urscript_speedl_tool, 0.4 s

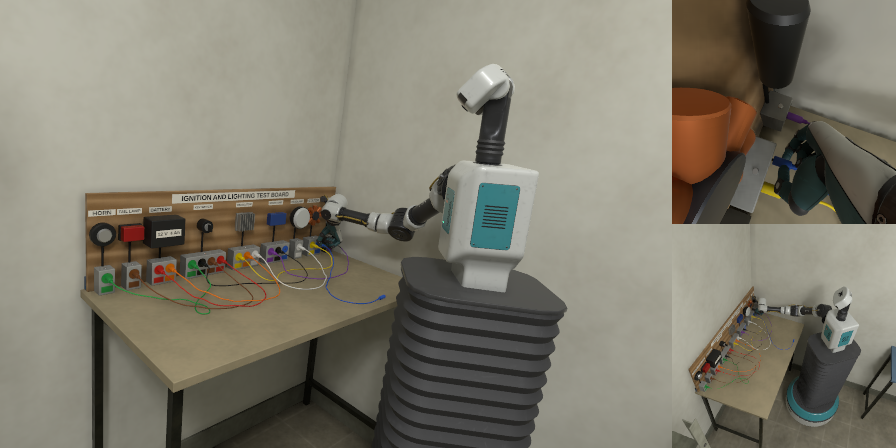R -4 513 1775, -54 84 -3, 65 44 61, 0, tips 17 36 106, 18 57 108, 7 45 63, -10 43 56, -22 42 51. Base. Camera 555, 3 22 97, 99 -12 0

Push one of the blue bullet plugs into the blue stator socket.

speedl(in_tool([0.014, -0.001, 0.004, -0.03, -0.01, 0.08]), a=5)
rq_move(255)
set_thumb([-0.002, 0.001, -0.002])
set_index([0.000, 0.000, 0.000])
set_middle([0.000, 0.000, 0.000])
set_ring([0.000, 0.000, 0.000])
set_little([0.000, 0.000, 0.000])
set_base([0.000, 0.000, 0.000])
